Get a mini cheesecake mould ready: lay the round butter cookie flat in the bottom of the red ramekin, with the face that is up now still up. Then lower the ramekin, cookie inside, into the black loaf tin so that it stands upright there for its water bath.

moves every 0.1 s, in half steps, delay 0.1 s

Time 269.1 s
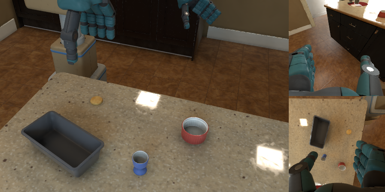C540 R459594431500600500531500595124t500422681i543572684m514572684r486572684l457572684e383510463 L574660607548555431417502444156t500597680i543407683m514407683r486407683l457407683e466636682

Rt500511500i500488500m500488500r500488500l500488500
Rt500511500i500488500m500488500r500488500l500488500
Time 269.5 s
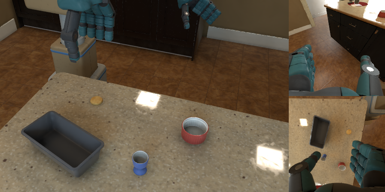C540 R459594431500600500531500595100t500433681i543559683m514559683r486559683l457559683e383510463 L574660607548555431417502444156t500597680i543407683m514407683r486407683l457407683e466636682

Rt500511500i500488500m500488500r500488500l500488500
Rt500511500i500488500m500488500r500488500l500488500
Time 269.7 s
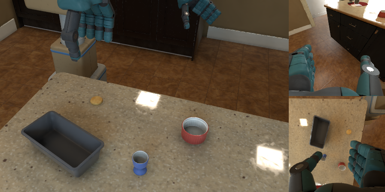C540 R459594431500600500531500595088t500438681i543552684m514552684r486552684l457552684e383510463 L574660607548555431417502444156t500597680i543407683m514407683r486407683l457407683e466636682

Rt500511500i500495500m500495500r500495500l500495500
Rt500511500i500495500m500495500r500495500l500495500
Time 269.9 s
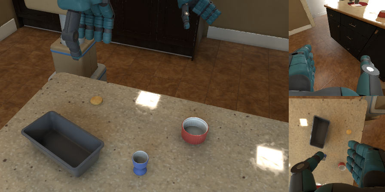C540 R459594431500600500531500595076t500444681i543545684m514545684r486545684l457545684e383510463 L574660607548555431417502444156t500597680i543407683m514407683r486407683l457407683e466636682

Rt500501500i500499500m500499500r500499500l500499500
Rt500505499i500496499m500496499r500496499l500496499
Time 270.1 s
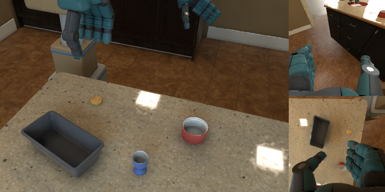C540 R459594431500600500531500595069t500449681i543544684m514544684r486544684l457544684e383510463 L574660607548555431417502444156t500597680i543407683m514407683r486407683l457407683e466636682

Rt500502500i500498500m500498500r500498500l500498500
Rt500505500
Rt500505500
Ri500498500m500498500r500498500l500498500
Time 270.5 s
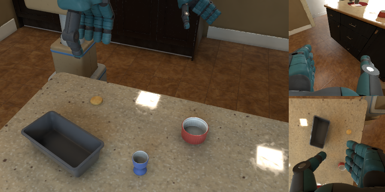C540 R459594431500600500531500595065t500451680i543541683m514541683r486541683l457541683e383510463 L574660607548555431417502444156t500597680i543407683m514407683r486407683l457407683e466636682

Rt500511498i500495499m500495499r500495499l500495499
Rt500502500i500499500m500499500r500499500l500499500
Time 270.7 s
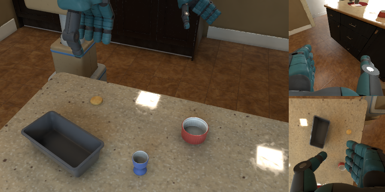C540 R459594431500600500531500595062t500453680i543541684m514541684r486541684l457541684e383510463 L574660607548555431417502444156t500597680i543407683m514407683r486407683l457407683e466636682

Ri500501500m500501500r500501500l500501500
hold
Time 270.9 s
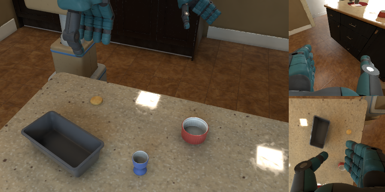C540 R459594431500600500531500595055t500458680i543539683m514539683r486539683l457539683e383510463 L574660607548555431417502444156t500597680i543407683m514407683r486407683l457407683e466636682

Ri500502500m500502500r500502500l500502500
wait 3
R494494505
R493492508
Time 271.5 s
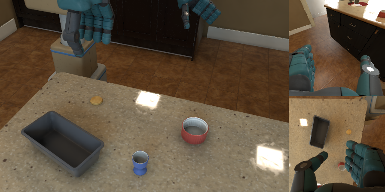C540 R459594431500600500531500595059t500456680i543541683m514541683r486541683l457541683e383510463 L574660607548555431417502444156t500597680i543407683m514407683r486407683l457407683e466636682

R489492509
hold
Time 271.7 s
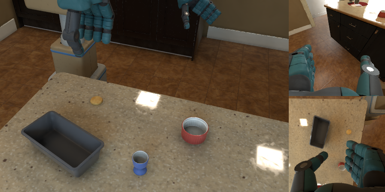C540 R459594431500600500531500595059t500456680i543541683m514541683r486541683l457541683e382510462 L574660607548555431417502444156t500597680i543407683m514407683r486407683l457407683e466636682

hold
hold
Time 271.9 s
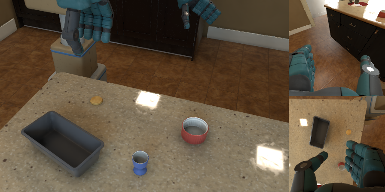C540 R458594432501600499531500595059t500456680i543541683m514541683r486541683l457541683e381512462 L574660607548555431417502444156t500597680i543407683m514407683r486407683l457407683e466636682

hold
hold
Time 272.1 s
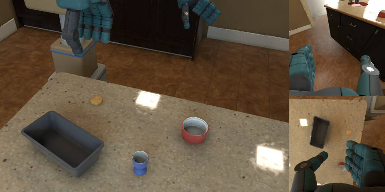C540 R458594432500600500531500595059t500456680i543541683m514541683r486541683l457541683e381511462 L574660607548555431417502444156t500597680i543407683m514407683r486407683l457407683e466636682

R497500508501498497500
R505508515504496494500
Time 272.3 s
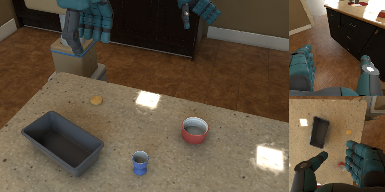C540 R458594432500600500531500595059t500456680i543541683m514541683r486541683l457541683e381511462 L574660607548555431417502444156t500597680i543407683m514407683r486407683l457407683e466636682

R513518523508494490500
R521526532512492483500
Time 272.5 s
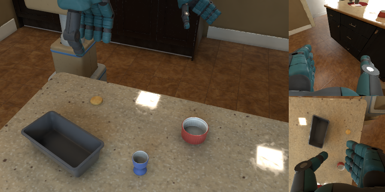C540 R459595433502600501529498596059t500456680i543541683m514541683r486541683l457541683e381512461 L574660607548555431417502444156t500597680i543407683m514407683r486407683l457407683e466636682

R529532539514490478500
R537536547516488473500
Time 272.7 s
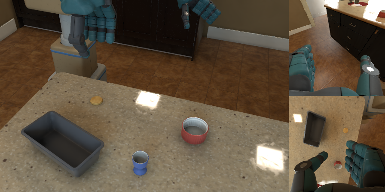C540 R462598436507600505526493596059t500456680i543541683m514541683r486541683l457541683e381514460 L574660607548555431417502444156t500597680i543407683m514407683r486407683l457407683e466636682

R543538555519490469500
R548536562521492464500
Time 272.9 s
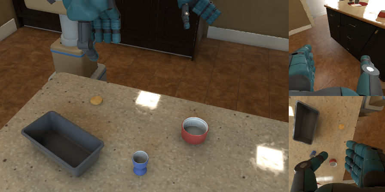C540 R467603440516598512521485597059t500456680i543541683m514541683r486541683l457541683e379517459 L574660607548555431417502444156t500597680i543407683m514407683r486407683l457407683e466636682

R552530564523494459500
R554524565523496454500
